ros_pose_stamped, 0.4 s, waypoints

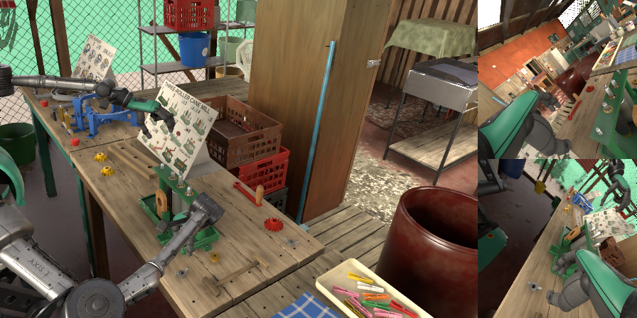R 466 -219 108, 5 0 -100, 11 99 0, 38, tips 15 21 124, 23 73 125, 6 73 125, -10 40 66, -21 39 60. L 594 170 255, 32 -27 -91, -70 58 -42, 65, tips 15 -7 125, 24 -87 126, 6 -87 125, -10 -40 66, -22 -39 60. Base. Camera 53 -905 840, 56 67 -49, 79 -60 8
right_pose: {position: {x: 0.4656, y: -0.2192, z: 0.1080}, orientation: {x: 0.057, y: 0.998, z: 0.000, w: 0.024}}
right_gripper: {position: 0.0378}
right_thumb: {thumb_x: 0.0153, thumb_y: 0.0205, thumb_z: 0.1242}
right_index: {index_x: 0.0233, index_y: 0.0735, index_z: 0.1250}
right_middle: {middle_x: 0.0065, middle_y: 0.0732, middle_z: 0.1252}
right_ring: {ring_x: -0.0099, ring_y: 0.0404, ring_z: 0.0662}
right_little: {little_x: -0.0214, little_y: 0.0390, little_z: 0.0597}
left_pose: {position: {x: 0.5938, y: 0.1702, z: 0.2553}, orientation: {x: -0.418, y: 0.883, z: -0.195, w: 0.090}}
left_gripper: {position: 0.0654}
left_thumb: {thumb_x: 0.0152, thumb_y: -0.0067, thumb_z: 0.1246}
left_index: {index_x: 0.0240, index_y: -0.0872, index_z: 0.1258}
left_middle: {middle_x: 0.0062, middle_y: -0.0871, middle_z: 0.1255}
left_ring: {ring_x: -0.0098, ring_y: -0.0402, ring_z: 0.0657}
left_little: {little_x: -0.0216, little_y: -0.0389, little_z: 0.0597}
base: {forward: 0.0000, left: 0.0000, turn_left: 0.000}

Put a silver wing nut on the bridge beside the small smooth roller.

right_pose: {position: {x: 0.4564, y: -0.2204, z: 0.0535}, orientation: {x: 0.001, y: 1.000, z: -0.006, w: -0.002}}
right_gripper: {position: 0.0379}
right_thumb: {thumb_x: 0.0155, thumb_y: 0.0203, thumb_z: 0.1244}
right_index: {index_x: 0.0233, index_y: 0.0736, index_z: 0.1250}
right_middle: {middle_x: 0.0064, middle_y: 0.0728, middle_z: 0.1253}
right_ring: {ring_x: -0.0099, ring_y: 0.0406, ring_z: 0.0662}
right_little: {little_x: -0.0210, little_y: 0.0388, little_z: 0.0604}
left_pose: {position: {x: 0.5940, y: 0.1703, z: 0.2553}, orientation: {x: -0.418, y: 0.883, z: -0.195, w: 0.089}}
left_gripper: {position: 0.0657}
left_thumb: {thumb_x: 0.0153, thumb_y: -0.0065, thumb_z: 0.1246}
left_index: {index_x: 0.0240, index_y: -0.0873, index_z: 0.1258}
left_middle: {middle_x: 0.0061, middle_y: -0.0873, middle_z: 0.1255}
left_ring: {ring_x: -0.0098, ring_y: -0.0402, ring_z: 0.0658}
left_little: {little_x: -0.0214, little_y: -0.0389, little_z: 0.0597}
base: {forward: 0.0001, left: 0.0000, turn_left: 0.000}
